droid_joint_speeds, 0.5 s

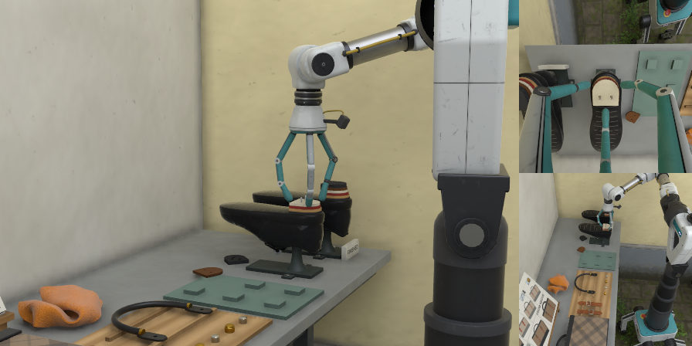R joints 65 102 -81 127 83 -73 -20, 333 -527 170, 1 0 -100, 68 74 0, 67, tips 0 -41 199, 34 20 199, -35 20 200. Torso joints 432. Base. Camera 31 1090 477, 24 -96 -15, -97 -24 0

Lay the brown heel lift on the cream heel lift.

[0.03, -0.02, 0.07, 0.02, 0.06, -0.09, -0.07, 0.62, 0.000, 0.004, -0.001, -0.004, -0.003, 0.000, 0.005, -0.002, -0.001, 0.000, 0.000, 0.000, 0.000]
